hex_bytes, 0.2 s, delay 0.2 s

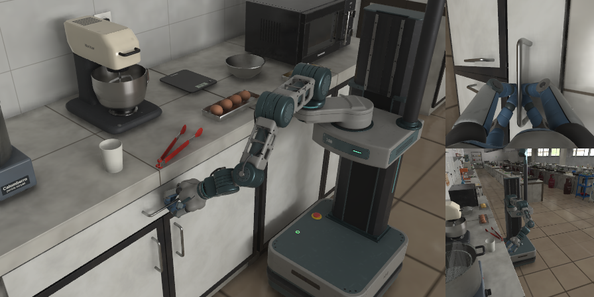R -178 977 1264, -71 59 37, 7 -47 88, 1, tips 0 -11 155, 11 0 155, 0 9 154, -9 0 154. Camera 1024, 0 52 86, 100 0 0

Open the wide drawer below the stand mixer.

7AD78673F7E88017F2FFF80079083888A80085880088A858777800858
